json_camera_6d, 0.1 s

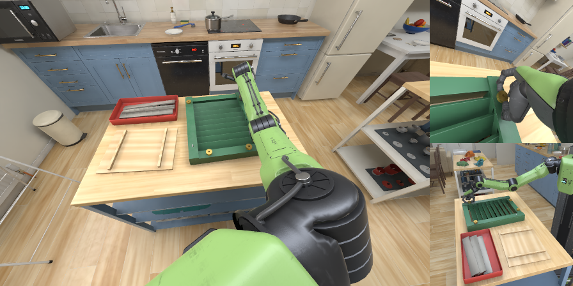R 154 -257 821, 0 62 79, 50 -68 53, 5, tips 5 33 105, 30 61 108, 6 44 72, -10 41 64. Base. Head -35 52. Camera 540, 0 -62 -79
{"arm": {"position": [0.154, -0.257, 0.821], "rotation": [-0.868, -0.389, 0.308, 0.496, -0.684, 0.534], "gripper": 0.005, "thumb": [0.005, 0.033, 0.105], "index": [0.030, 0.061, 0.108], "middle": [0.006, 0.044, 0.072], "ring": [-0.010, 0.041, 0.064]}, "base": [0.000, 0.000, 0.000], "head": [-0.609, 0.906]}

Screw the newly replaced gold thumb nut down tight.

{"arm": {"position": [0.154, -0.257, 0.821], "rotation": [-0.869, -0.389, 0.306, 0.495, -0.684, 0.535], "gripper": 0.000, "thumb": [0.009, 0.037, 0.105], "index": [0.027, 0.057, 0.106], "middle": [0.006, 0.044, 0.071], "ring": [-0.010, 0.041, 0.063]}, "base": [0.000, 0.000, 0.000], "head": [-0.608, 0.906]}
